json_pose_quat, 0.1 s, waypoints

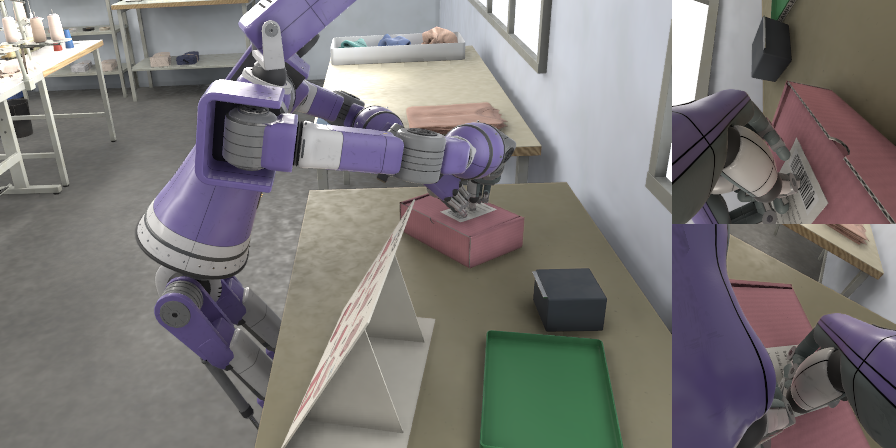R 526 144 875, -14 -9 -99, 12 99 -10, 0, tips 19 62 105, 21 42 63, 6 40 64, -10 38 59. L 490 119 897, 54 27 -80, -47 88 -2, 8, tips 15 -30 125, 16 -64 125, 6 -44 74, -10 -40 66. Base. Camera 246 -1370 1579, -3 90 -43, 100 1 -5
{"right": {"position": [0.526, 0.144, 0.875], "rotation": [0.069, -0.064, -0.994, 0.048], "gripper": 0.000, "thumb": [0.019, 0.062, 0.105], "index": [0.021, 0.042, 0.063], "middle": [0.006, 0.040, 0.064], "ring": [-0.010, 0.038, 0.059]}, "left": {"position": [0.490, 0.119, 0.897], "rotation": [0.310, -0.233, 0.919, 0.070], "gripper": 0.008, "thumb": [0.015, -0.030, 0.125], "index": [0.016, -0.064, 0.125], "middle": [0.006, -0.044, 0.074], "ring": [-0.010, -0.040, 0.066]}, "base": [0.000, 0.000, 0.000]}

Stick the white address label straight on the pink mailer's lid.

{"right": {"position": [0.525, 0.143, 0.871], "rotation": [0.069, -0.063, -0.994, 0.053], "thumb": [0.019, 0.062, 0.108], "index": [0.021, 0.042, 0.064], "middle": [0.006, 0.039, 0.065]}, "left": {"position": [0.490, 0.119, 0.887], "rotation": [0.309, -0.236, 0.919, 0.068], "gripper": 0.009, "thumb": [0.015, -0.030, 0.124], "middle": [0.006, -0.044, 0.075], "ring": [-0.009, -0.040, 0.066]}, "base": [0.000, 0.000, -0.001]}
